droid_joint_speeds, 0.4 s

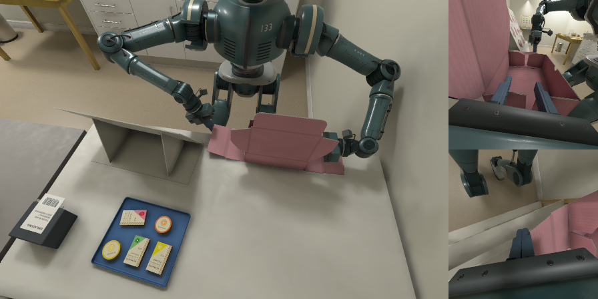R joints 91 58 -116 131 -98 43 -108, 320 -111 15, 1 49 -87, 2 87 49, 0. L joints 38 71 -59 89 158 -73 65, 401 252 76, -3 -98 -20, -99 6 -14, 48. Torso joints 332. Base. Camera 891 44 738, -54 -10 -83, -16 99 -1

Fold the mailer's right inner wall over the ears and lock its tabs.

[0.48, -0.45, 0.24, 0.06, 0.21, 0.47, 0.60, 0.66, 0.00, 0.01, 0.00, 0.01, 0.00, 0.00, 0.00, 0.57, -0.003, 0.000, 0.000, 0.000]
